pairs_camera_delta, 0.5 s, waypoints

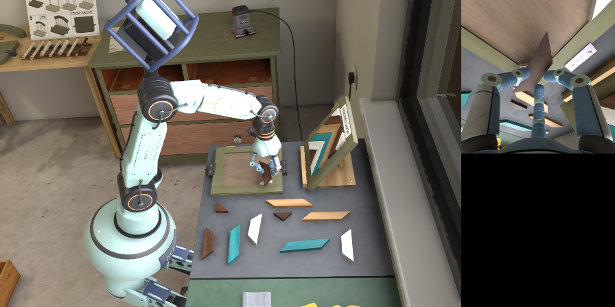R 131 54 1694, 11 76 64, 99 -15 0, 24, tips 0 -24 146, 15 11 144, -15 11 144. Base. Camera 1226, -11 -75 -65

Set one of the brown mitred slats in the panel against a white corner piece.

position x=-4 y=-64 z=+90 rotation rx=-3.1 ry=-23.9 rz=-20.2 grip=-15 thumb thumb_x=+0 thumb_y=+5 thumb_z=-2 index index_x=-1 index_y=-3 index_z=-1 middle middle_x=+2 middle_y=-3 middle_z=-1 | base forward=+0 left=+0 turn_left=+0.0
